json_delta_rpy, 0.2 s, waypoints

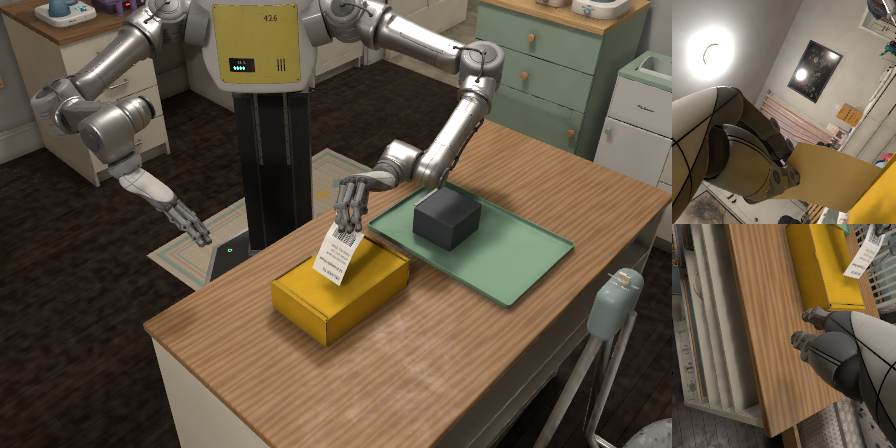R 722 -170 982, 21 -24 -95, 6 97 -23, 39, tips 30 105 101, 28 155 105, 5 165 110, -19 157 105. L 749 232 1020, 83 -22 -52, -34 56 -76, 0, tips 18 -46 134, 24 -60 135, 7 -57 134, -11 -55 131. Base. Camera 1761 218 1822, -79 -1 -62, 0 100 -1

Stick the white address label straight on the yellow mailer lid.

{"right": {"position": {"x": 11.9, "y": 51.5, "z": -0.1}, "rotation": {"roll": 0.7, "pitch": -0.9, "yaw": -3.6}, "thumb": {"thumb_x": 0.4, "thumb_y": -0.1, "thumb_z": 0.2}, "index": {"index_x": 0.0, "index_y": 0.1, "index_z": -0.1}, "middle": {"middle_x": 0.0, "middle_y": 0.5, "middle_z": -0.3}, "ring": {"ring_x": 0.0, "ring_y": -0.9, "ring_z": 0.2}}, "left": {"position": {"x": 0.1, "y": -0.2, "z": 0.1}, "rotation": {"roll": 0.0, "pitch": 0.2, "yaw": -0.1}, "thumb": {"thumb_x": -4.0, "thumb_y": -7.0, "thumb_z": -2.0}, "index": {"index_x": 0.0, "index_y": 3.0, "index_z": 0.0}, "middle": {"middle_x": -1.0, "middle_y": 3.5, "middle_z": -1.5}, "ring": {"ring_x": 0.0, "ring_y": 0.1, "ring_z": 0.0}}, "base": {"forward": 0.1, "left": 0.1, "turn_left": 0.0}}
